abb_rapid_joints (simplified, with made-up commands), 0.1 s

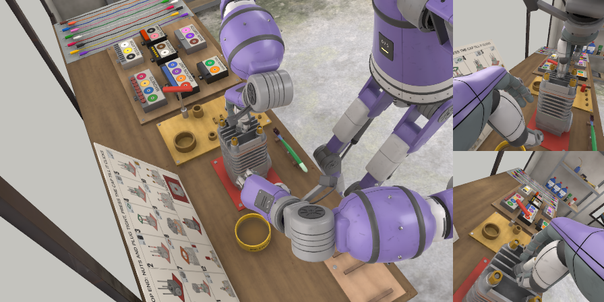R joints 121 -1 -107 81 93 -113 166, 462 -1 220, 0 -5 -100, 4 -100 5, 20, tips 16 26 124, 24 62 126, 5 61 125, -10 43 56. L joints 77 54 -55 81 123 -71 -27, 488 179 213, -40 -48 -78, -64 76 -13, 49, tips 15 -15 124, 24 -78 126, 6 -79 125, -10 -41 66. Torso joints 467. Base. Camera 678 537 891, -18 -57 -80, -89 43 -11
T_ROB_R: MoveAbsJ [120.6,-1.3,-107.4,80.9,92.8,-112.9,166.1], v10, fine, tool0;
T_ROB_R: g_MoveTo 19.6;
T_ROB_R: Set_thumb [16.2,26.5,124.4];
T_ROB_R: Set_index [24.1,61.6,125.9];
T_ROB_R: Set_middle [5.5,60.6,124.8];
T_ROB_R: Set_ring [-9.9,42.8,55.5];
T_ROB_L: MoveAbsJ [77.0,54.2,-54.9,81.1,123.4,-70.7,-27.3], v10, fine, tool0;
T_ROB_L: g_MoveTo 48.9;
T_ROB_L: Set_thumb [15.3,-14.7,124.3];
T_ROB_L: Set_index [23.9,-78.4,125.7];
T_ROB_L: Set_middle [6.4,-78.9,125.5];
T_ROB_L: Set_ring [-10.2,-40.6,65.9];
Set_torso [466.6];
Set_base [0.0,0.0,0.0];

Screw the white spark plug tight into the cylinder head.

T_ROB_R: MoveAbsJ [123.7,1.9,-109.3,92.5,84.6,-106.9,154.3], v500, fine, tool0;
T_ROB_R: g_MoveTo 28.9;
T_ROB_R: Set_thumb [15.7,24.2,123.9];
T_ROB_R: Set_index [24.1,68.1,124.9];
T_ROB_R: Set_middle [5.5,67.1,124.8];
T_ROB_R: Set_ring [-9.9,40.8,60.5];
T_ROB_L: MoveAbsJ [77.0,54.2,-54.9,81.2,123.4,-70.6,-27.2], v10, fine, tool0;
T_ROB_L: g_MoveTo 48.8;
T_ROB_L: Set_thumb [15.3,-14.2,124.3];
T_ROB_L: Set_middle [6.4,-78.9,125.6];
T_ROB_L: Set_ring [-10.2,-40.8,65.3];
Set_base [-0.1,0.0,0.0];
